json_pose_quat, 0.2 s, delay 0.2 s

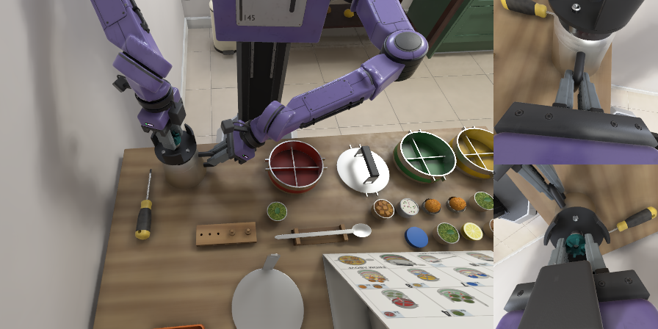R 531 -237 161, 0 0 -100, 97 -25 0, 32. L 522 -151 61, 9 -76 -65, -99 -12 0, 14. Base. Camera 895 -59 674, -50 0 -87, -2 100 1
{"right": {"position": [0.531, -0.237, 0.161], "rotation": [0.001, -0.792, -0.611, -0.001], "gripper": 0.032}, "left": {"position": [0.522, -0.151, 0.061], "rotation": [0.279, 0.678, -0.603, 0.315], "gripper": 0.014}, "base": [0.000, 0.000, 0.000]}

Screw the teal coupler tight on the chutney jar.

{"right": {"rotation": [0.002, -0.996, -0.086, 0.001], "gripper": 0.000}, "left": {"rotation": [0.281, 0.678, -0.601, 0.316], "gripper": 0.001}}
